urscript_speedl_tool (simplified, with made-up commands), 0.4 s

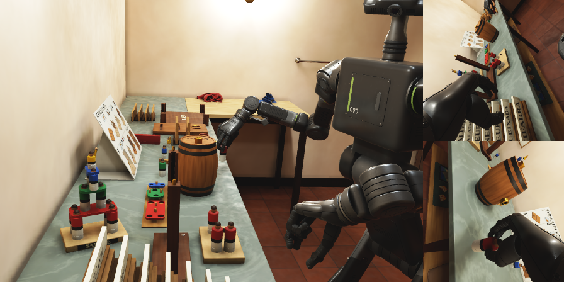R 79 503 1617, -32 94 13, -57 -8 -82, 23, tips 15 27 125, 24 65 126, 6 65 125, -10 42 56, -22 41 51. L 203 420 684, -35 94 -4, 37 10 -92, 42, tips 15 -18 125, 24 -75 125, 6 -76 126, -10 -40 66, -21 -40 59. Base. Camera 602, 1 28 96, 100 -5 0

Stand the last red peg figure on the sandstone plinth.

right: speedl(in_tool([0.150, 0.168, -0.065, -0.10, 0.03, -0.30]), a=5)
right: rq_move(233)
right: set_thumb([0.000, 0.000, 0.000])
right: set_index([0.000, 0.000, 0.000])
right: set_middle([0.000, 0.000, 0.000])
right: set_ring([0.000, 0.000, 0.000])
right: set_little([0.000, 0.000, 0.000])
left: speedl(in_tool([0.000, 0.000, 0.000, 0.00, 0.00, 0.00]), a=5)
left: rq_move(142)
left: set_thumb([0.000, 0.000, 0.000])
left: set_index([0.000, 0.000, 0.000])
left: set_middle([0.000, 0.000, 0.000])
left: set_ring([0.000, 0.000, 0.000])
left: set_little([0.000, 0.000, 0.000])
set_base([0.000, 0.000, 0.000])
